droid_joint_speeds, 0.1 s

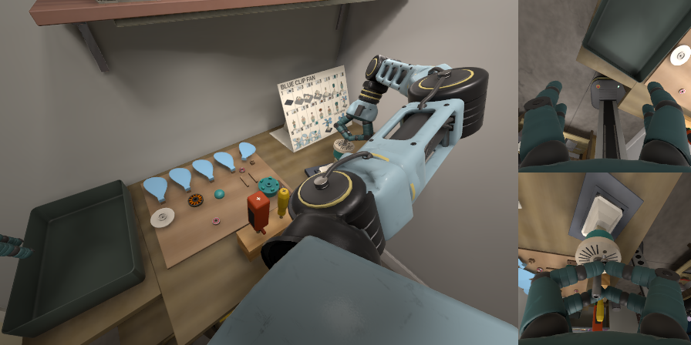R joints 60 121 -87 57 128 -95 128, 88 -701 993, 9 33 -94, -96 26 0, 0, tips 19 -8 109, 19 8 109, -19 7 108, -19 -6 108. L joints 106 18 -92 76 -76 96 -31, 510 46 1079, 0 0 -100, 0 -100 0, 112, tips 19 66 131, 19 -66 131, -19 -66 131, -19 66 131. Torso joints 698. Base. Head -62 45. Camera 90 -75 1401, 33 -62 -71, -88 -47 0

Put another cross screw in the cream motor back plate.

[-0.18, 0.03, 0.06, 0.27, -0.20, 0.20, 0.24, 1.00, 0.000, 0.000, 0.000, 0.000, 0.000, 0.000, 0.000, 0.000, 0.000, 0.000, 0.000, 0.000, 0.00, 0.00, 0.00, -0.01, 0.00, 0.00, 0.00, 0.00, 0.000, 0.000, 0.000, 0.000, 0.000, 0.000, 0.000, 0.000, 0.000, 0.000, 0.000, 0.000, 0.000, 0.000, 0.000, 0.00, 0.00, 0.00]
